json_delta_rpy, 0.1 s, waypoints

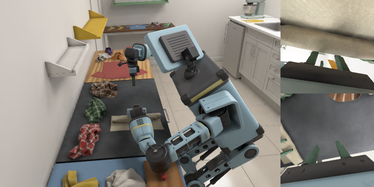R 455 -320 941, -1 -1 -100, 0 -100 1, 56. L 454 -105 844, 2 -90 -44, 100 1 3, 51. Base. Camera 476 1108 1600, -4 -88 -46, -100 7 -4

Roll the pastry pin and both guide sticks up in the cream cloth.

{"right": {"position": {"x": -0.2, "y": -0.3, "z": 0.3}, "rotation": {"roll": -0.3, "pitch": 0.1, "yaw": -0.1}}, "left": {"position": {"x": -0.9, "y": -1.8, "z": -7.4}, "rotation": {"roll": 0.1, "pitch": -0.4, "yaw": 0.0}}, "base": {"forward": 0.0, "left": -0.8, "turn_left": 0.0}}
